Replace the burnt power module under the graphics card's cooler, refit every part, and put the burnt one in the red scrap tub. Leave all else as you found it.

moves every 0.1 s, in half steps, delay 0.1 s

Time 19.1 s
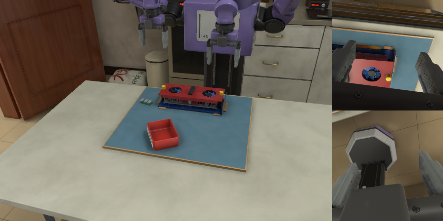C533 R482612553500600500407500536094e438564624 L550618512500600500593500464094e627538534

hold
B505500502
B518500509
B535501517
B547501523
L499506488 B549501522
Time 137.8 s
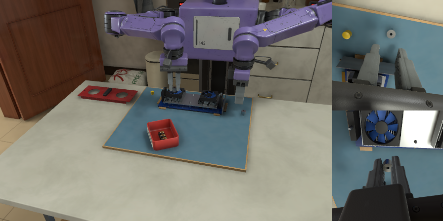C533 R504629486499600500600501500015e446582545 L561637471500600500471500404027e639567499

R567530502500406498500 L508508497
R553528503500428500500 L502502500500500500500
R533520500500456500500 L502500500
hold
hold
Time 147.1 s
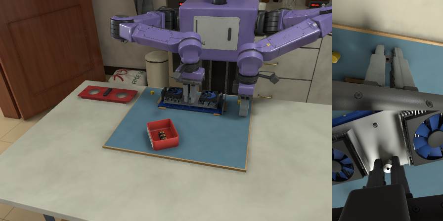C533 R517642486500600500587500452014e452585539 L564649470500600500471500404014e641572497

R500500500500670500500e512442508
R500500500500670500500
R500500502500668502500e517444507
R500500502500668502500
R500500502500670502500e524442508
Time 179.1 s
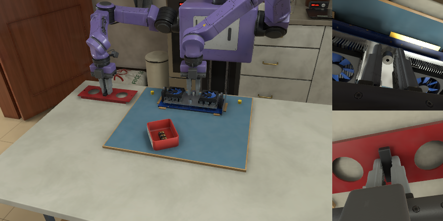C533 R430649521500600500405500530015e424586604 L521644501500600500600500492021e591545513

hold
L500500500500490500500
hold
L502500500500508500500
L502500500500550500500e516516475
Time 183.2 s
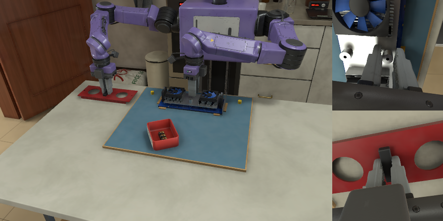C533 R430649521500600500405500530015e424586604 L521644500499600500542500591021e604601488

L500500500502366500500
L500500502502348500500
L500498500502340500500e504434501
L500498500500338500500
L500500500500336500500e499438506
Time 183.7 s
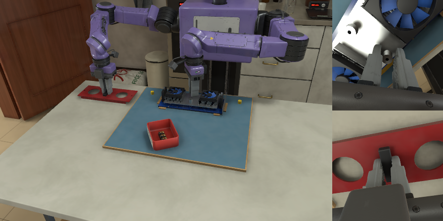C533 R430649521500600500405500530015e424586604 L521644500499600500469500595021e604592488

L500500500500336500500
L500500500500336500500e498438511
L500498500500336500500
L500498500500336502500e495436517
L500498500500336502500
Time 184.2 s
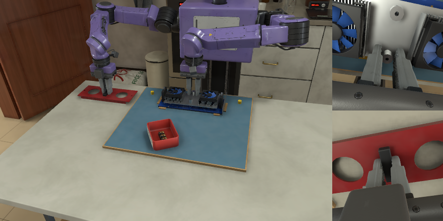C533 R430649521500600500405500530015e424586604 L521644500500600500402500519021e604580490

L500500500500336500500e492436522
L500500500502336500500
L500500498502336500500e487436529
L502500500502336502500
L502498500500336500500e484436535
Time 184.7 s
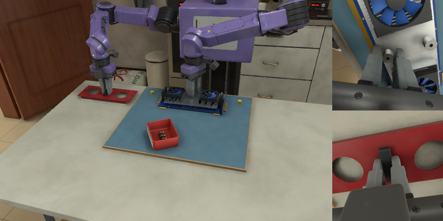C533 R430649521500600500405500530015e424586604 L521644500500600500436500423021e602568494

L502498500500336500500
L500498500500336500500
L500500498500336500500e474438547
L500500500500336500500
L500500500502338500500
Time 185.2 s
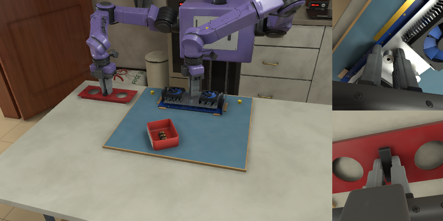C533 R430649521500600500405500530015e424586604 L521644501500600500536500407021e598555502

L500500500500338500500e468446559
L500498498500336502500
L500498500500336502500
L500498500500344502500e463458565
L500500500500384500500
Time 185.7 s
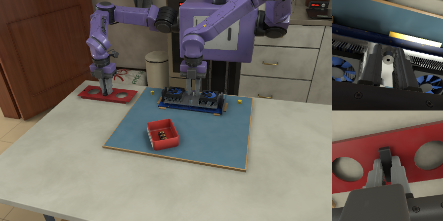C533 R430649521500600500405500530015e424586604 L521644501500600500599500486021e591545513

L500500498500430500479
hold
hold
hold
L500500498500508500500
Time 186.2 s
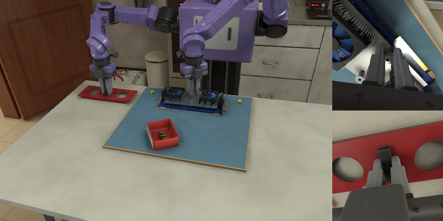C533 R430649521500600500405500530015e424586604 L521644501500600500593500536014e588541519

L500500498500548500500
L500500498500594500500e527524457
L500500498500634500500
L500500498500656500500
L500500498500664500500e542554430
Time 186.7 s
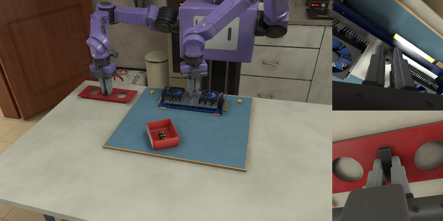C533 R430649521500600500405500530015e424586604 L521644501500600500600500503014e590543515

L500500498500666500500
L498500498500666500500
L498500498500666500500e534566439
L498500498500666500500
L498500500500666500500e529572448
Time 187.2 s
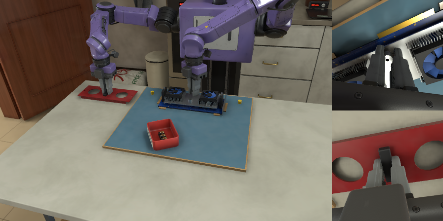C533 R430649521500600500405500530015e424586604 L521644500500600500552499414014e597553503

L498500500500666500500
L496500501500666500500e523574457
L496500501500668500500
L496500503500668502500
L496500503500668502500e515570471
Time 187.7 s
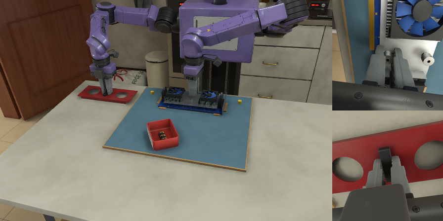C533 R430649521500600500405500530015e424586604 L521644500500600499450499413014e602566495

L498500502500666500500e514574473
L498500502500666500500
L499500504500666500500e509572480
L499500504500668500500
L501500504500668500500e506570487
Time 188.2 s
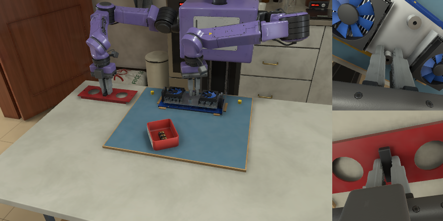C533 R430649521500600500405500530015e424586604 L521644500500600499400500502014e604578490

L501500504500668500500
L501500504502666500500e501572492
L501500504500666500500
L502500502500666500500e496572499
L502500502500668500500
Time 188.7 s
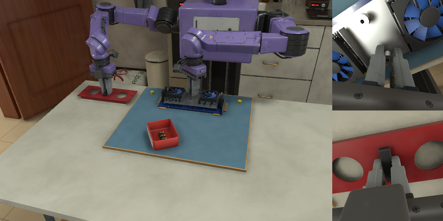C533 R430649521500600500405500530015e424586604 L521644500499600500454500589014e604591488

L502500502500660500500e494570503
L502500502500620500500
hold
L502500500
hold
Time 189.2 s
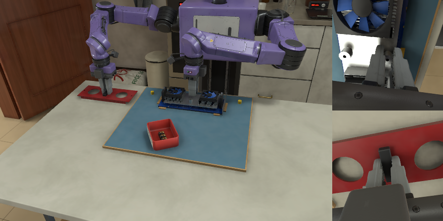C533 R430649521500600500405500530015e424585604 L521644500499600500542500591014e603602488

hold
hold
L502500500500500500510
L502500500500500500507
L502500500500492500500
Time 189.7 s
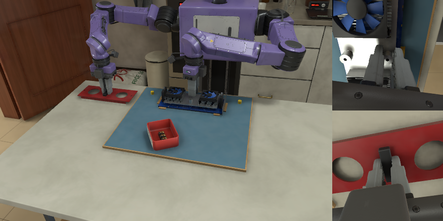C533 R430649521500600500405500530015e424585604 L521644500499600500546500589024e603602488

L500500500500452500500
L500500500500406500500e503460495
Re500504502 L500498500500368500500
L500500500502348500500e506440499
L500498500502340500500e506436501
